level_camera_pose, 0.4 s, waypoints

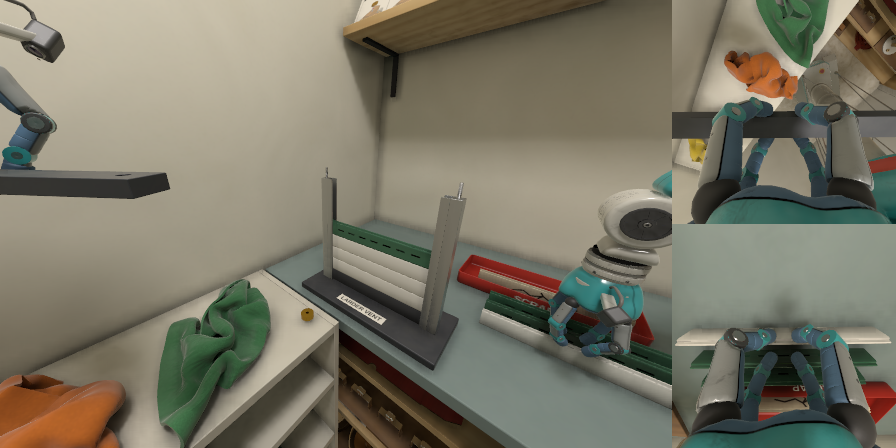R 398 311 280, -1 100 1, -4 -1 100, 28, tips 0 -21 123, 20 0 123, 0 21 123, -21 0 123. L -274 25 163, 1 100 1, 79 -1 61, 37, tips 0 25 122, 25 0 122, 0 -25 122, -24 0 122. Base. Head -12 21. Camera 363, 0 36 93, 100 0 0
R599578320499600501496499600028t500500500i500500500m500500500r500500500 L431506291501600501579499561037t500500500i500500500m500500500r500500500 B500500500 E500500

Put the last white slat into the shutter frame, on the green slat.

R600582320499600500495500600023t500504501i494500500m500494500r505500500 L431506291501600501579499561022t499480490i477507489m492523489r530507483
